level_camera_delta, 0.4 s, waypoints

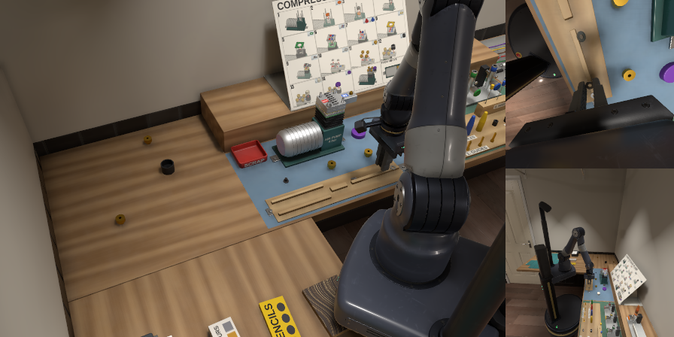R 351 920 945, 0 100 0, -40 -1 92, 15. Base. Camera 964, 0 71 71, 100 -1 0

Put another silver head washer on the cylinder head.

R445375566500500500485 B500500500
